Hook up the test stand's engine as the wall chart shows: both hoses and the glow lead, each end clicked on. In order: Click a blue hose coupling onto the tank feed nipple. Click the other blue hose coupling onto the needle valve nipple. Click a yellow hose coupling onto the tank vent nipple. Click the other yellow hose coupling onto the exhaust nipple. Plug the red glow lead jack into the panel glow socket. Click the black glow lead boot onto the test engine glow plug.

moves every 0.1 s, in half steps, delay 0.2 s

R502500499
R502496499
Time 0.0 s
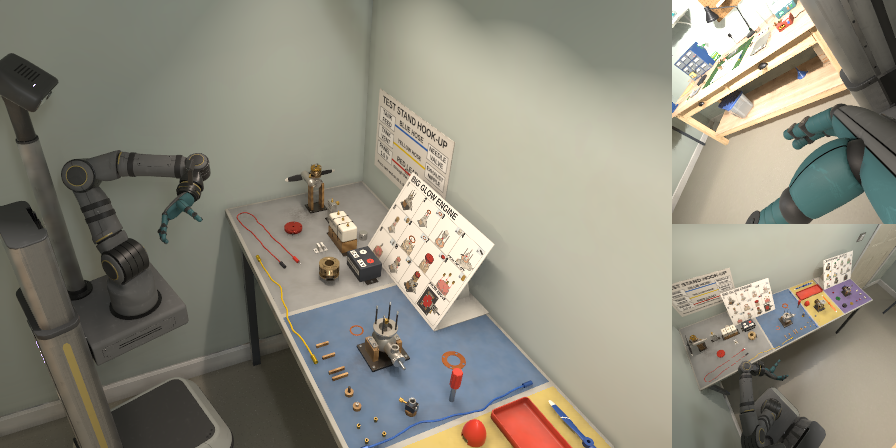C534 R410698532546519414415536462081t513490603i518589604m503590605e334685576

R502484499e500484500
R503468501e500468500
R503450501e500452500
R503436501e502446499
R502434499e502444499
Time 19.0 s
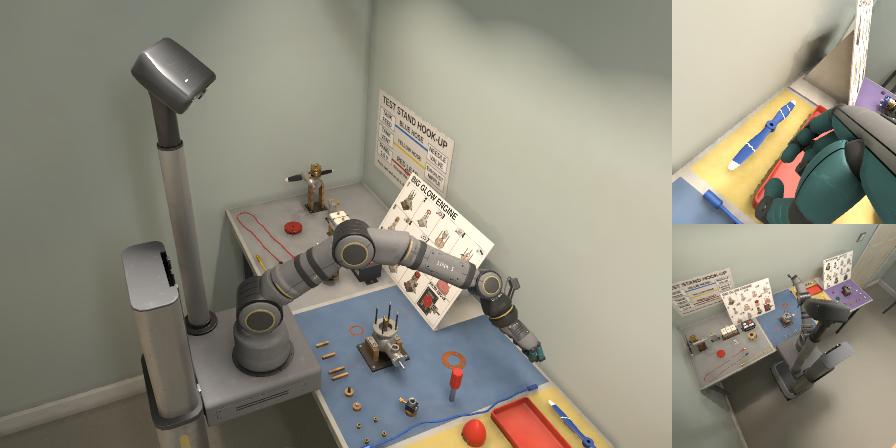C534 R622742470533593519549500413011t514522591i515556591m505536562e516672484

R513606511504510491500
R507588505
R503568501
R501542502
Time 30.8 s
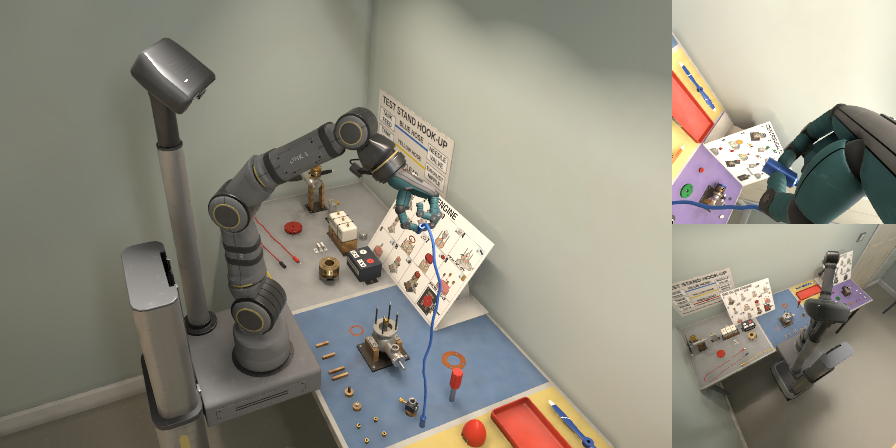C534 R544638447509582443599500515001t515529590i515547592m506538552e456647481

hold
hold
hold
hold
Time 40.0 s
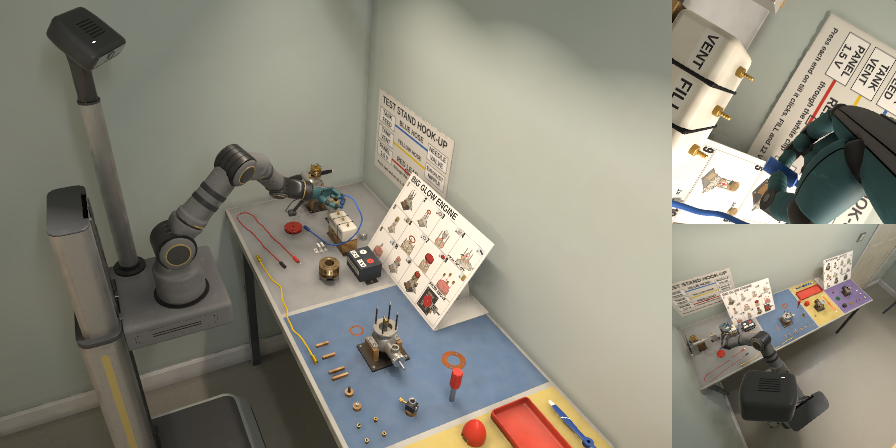C534 R515735620583533456547498588001t514530590i515547592m506538553e442667560

R499498498
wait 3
R512512489499500498500e513510495
R523526480495500496500
R529538474494500497500
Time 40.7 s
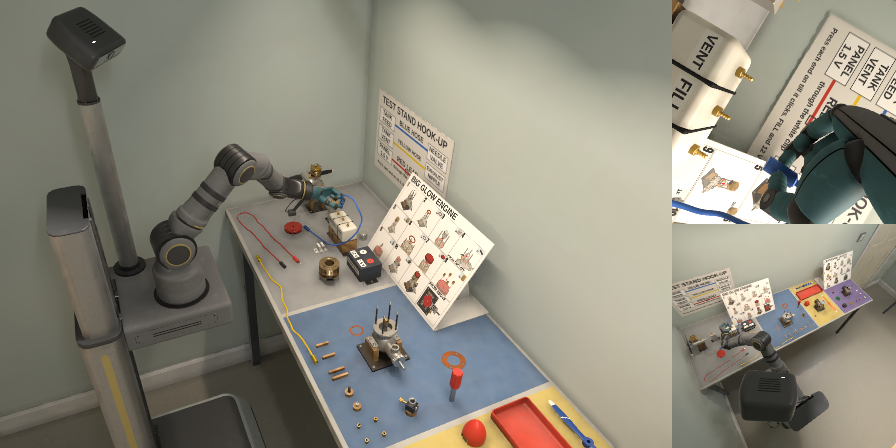C534 R515734620583533456547498588001t514530590i515547592m506538553e442667560

R529540474492500498500
R520538482495500498500
R512532489
R504522495
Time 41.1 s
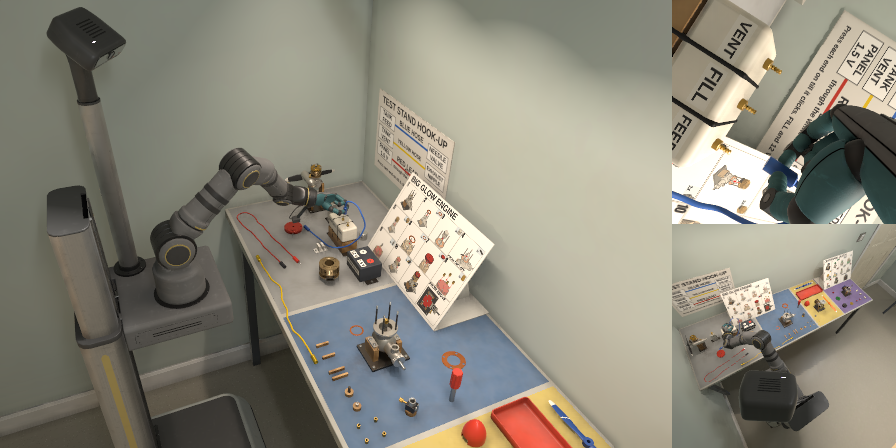C534 R518739617584531455547500588001t514530590i515547592m506538553e445670560

hold
hold
hold
hold
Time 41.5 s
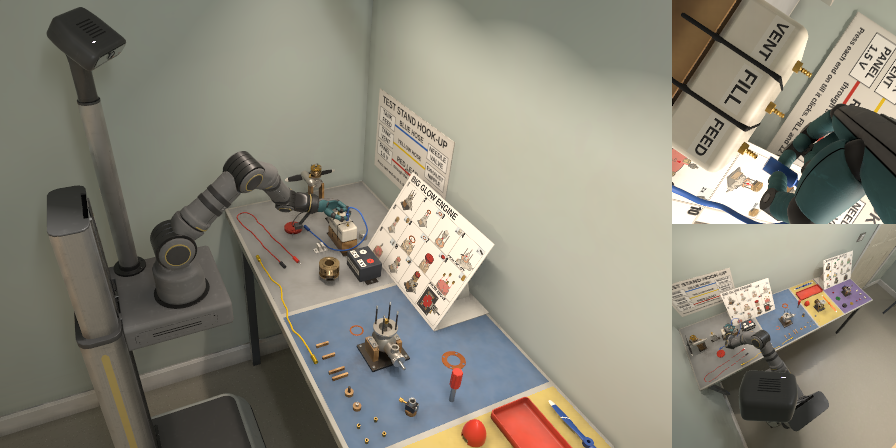C534 R520744616584530455547500588001t514530590i515547592m506538553e447672561

R503504496
R503510496499500498500
R503512498
R502514499
R502512499
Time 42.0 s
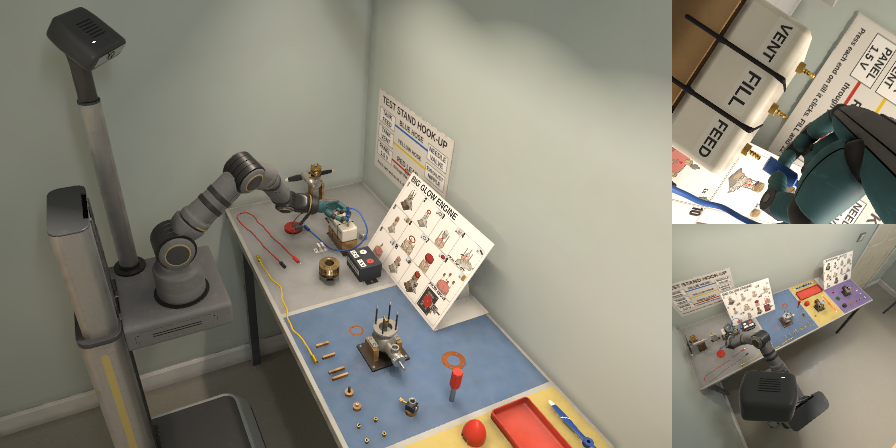C534 R520744615584529455547500588001t514530590i515547592m506538553e447673561

R501514497502500499500
R498516497504498500500
R498518497506498499500
R497520495508500498500
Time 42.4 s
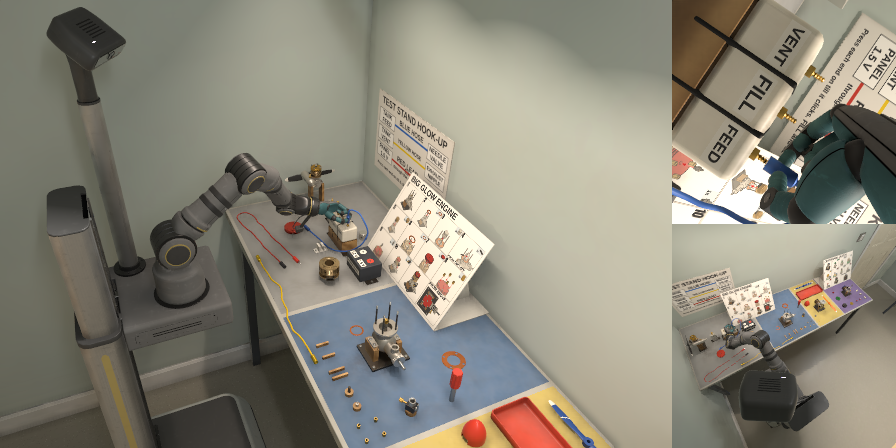C534 R520746615584529455547500588000t514530590i515547592m506538553e448674562

R497522495508500498500
R497524495506500499500
R497526495504500500500
R499528494502500499500
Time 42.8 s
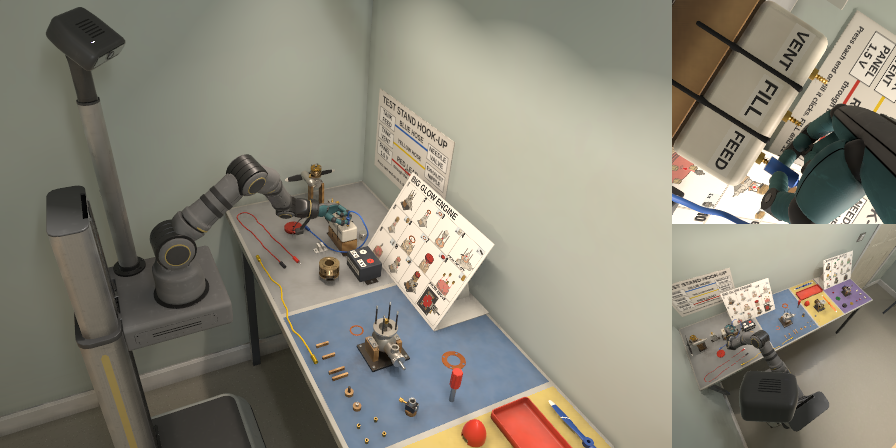C534 R520747615585529456547495588000t514530590i515547592m506538553e449675562

R497524495
hold
hold
hold
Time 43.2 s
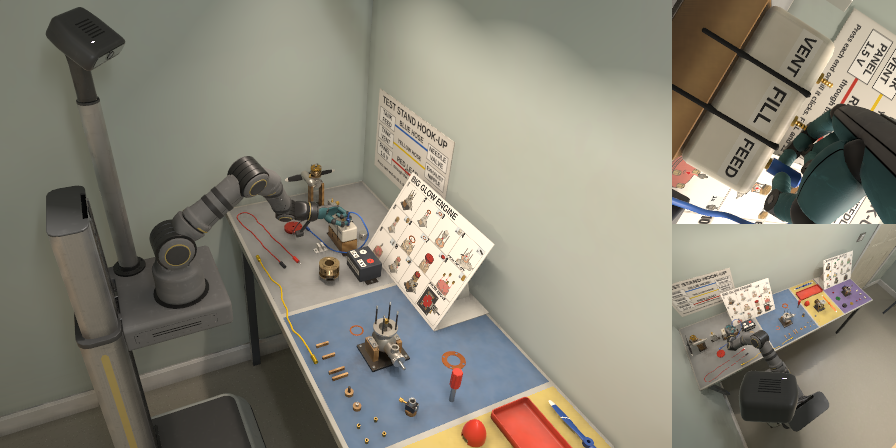C534 R520749615586528457547492588000t511531590i515548592m506538553e450677562

hold
R498510497
R498502497
R499496498
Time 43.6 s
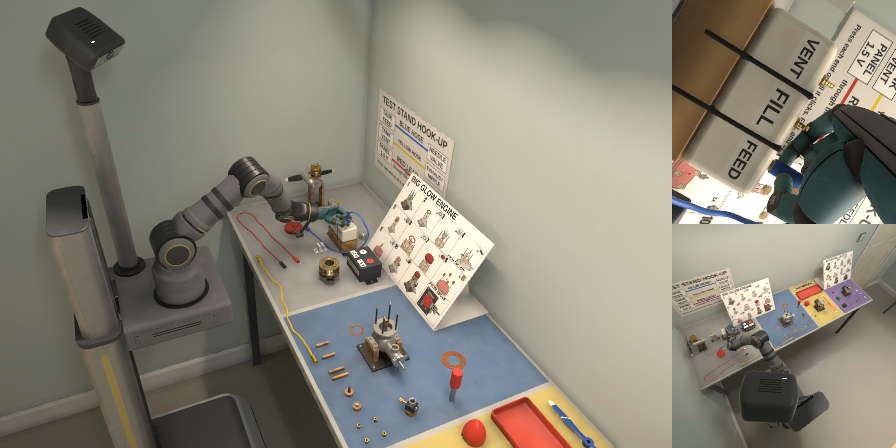C534 R520749615586528457547492588000t510531590i515548592m506538553e450677562

R499492498t506517489i505481486
Rt502506497i502492497
Rt499500499i500501500
Rt498499499
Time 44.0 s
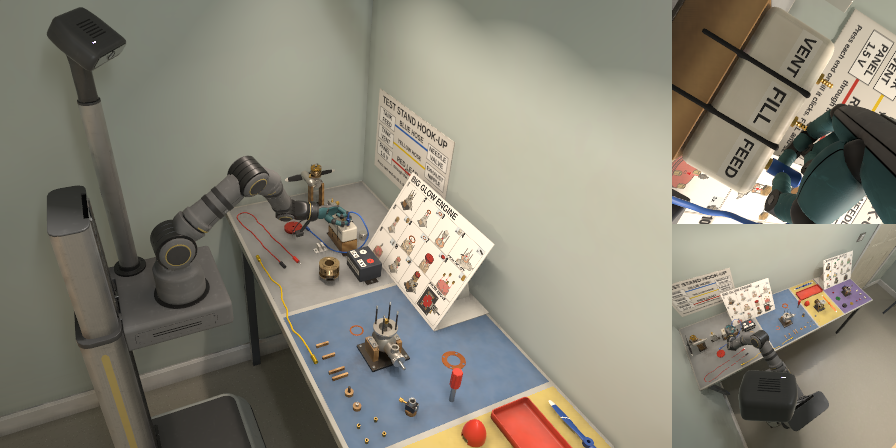C534 R520749615585529457547493588000t512531590i515548592m506538553e449676562

Rt498498499i499502499
Rt499498500i499502499
Rt500494501i499505499m500499501
Rt502491501i499510499m500499505
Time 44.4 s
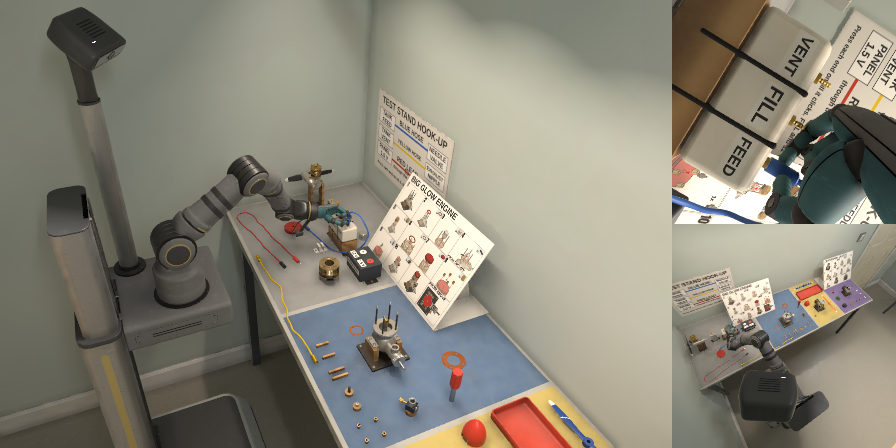C534 R520748615585529457547493588003t510529589i515551593m506538553e449676562

Ri499508499m500498506
Rt503495500i500504499m500499506
R496498500m500500505
R478490510i500499500m500500504
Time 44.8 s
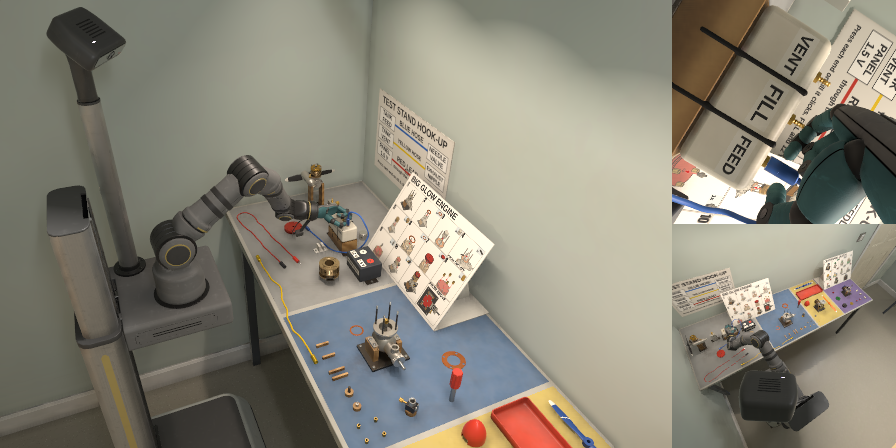C534 R520748615585529457547493588015t512521590i514559591m506537557e449676562

R457480522501500502500
R440474532504502507500
R432474534509502516500
R444482527513504527500
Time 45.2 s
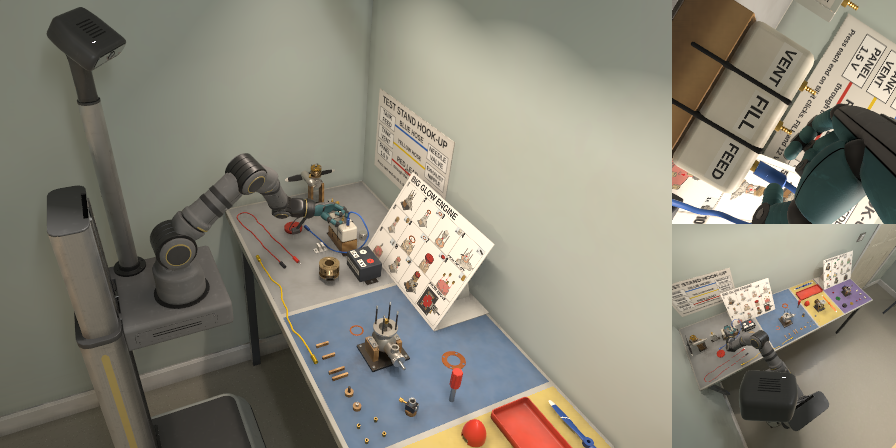C534 R516746617585529457547493588015t514520590i514559591m506536562e448675562

R460494518518506536500
R473502509521508541500
R480506505524508542500
R481506504525508544500
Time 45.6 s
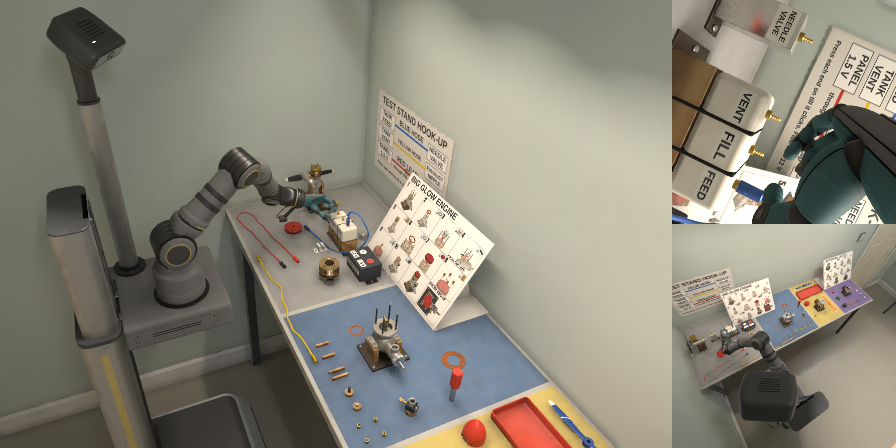C534 R507745622579545458550494586015t514520590i514559591m506536562e444670562

R482508505526508543500e506488467
R484508504526508543500
R484508504526508543500
R483508503525508541500
